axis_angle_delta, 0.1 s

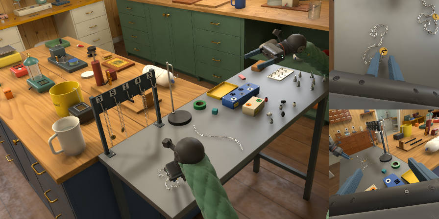R 669 26 206, 46 87 -19, 89 -46 2, 110. L 543 635 30, 49 -12 -87, -23 -97 1, 21. Camera -88 1128 799, 68 -51 -52, -66 -74 -12

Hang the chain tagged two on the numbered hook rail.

right position: 0.0 0.0 0.0; rotation: 0.73 -0.68 0.03 0.1
left position: 0.4 0.0 -0.9; rotation: -0.02 0.02 -1.00 2.5
